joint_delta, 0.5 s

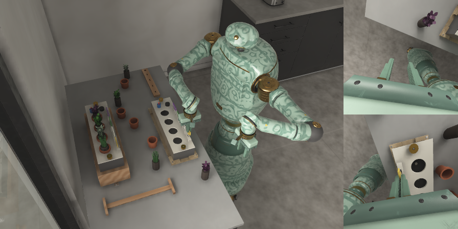R joints 87 -7 -82 75 -142 119 -39, 437 104 153, 0 -1 -100, 98 -19 0, 3. L joints 82 90 -62 126 144 -128 -100, 330 408 242, -1 1 -100, -5 -100 0, 38. Torso joints 351. Base. Camera 1076 1020 1438, -35 -60 -72, -87 50 0

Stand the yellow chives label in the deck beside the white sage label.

R489500496497496488503497 L500500500500500501499500
